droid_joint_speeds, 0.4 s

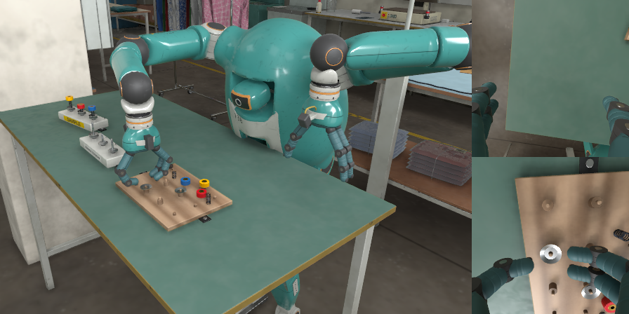R joints 110 28 -79 67 94 -86 -110, 560 18 41, 0 1 -100, -99 14 0, 36, tips 0 -27 129, 12 26 131, -12 26 131. L joints 86 110 -56 128 -70 87 -48, 352 361 139, 0 0 -100, 0 -100 0, 126, tips 0 75 145, 12 -74 147, -12 -74 147. Torso joints 428. Camera 1068 763 531, -67 -60 -43, -67 74 2

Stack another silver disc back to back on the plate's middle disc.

[-0.05, -0.02, -0.01, 0.01, -0.04, 0.04, 0.01, 0.72, 0.000, 0.000, 0.000, 0.000, 0.000, 0.000, 0.000, 0.000, 0.000, 0.00, 0.00, 0.00, 0.00, 0.00, 0.00, 0.00, 0.00, 0.000, 0.000, 0.000, 0.000, 0.000, 0.000, 0.000, 0.000, 0.000, 0.000]
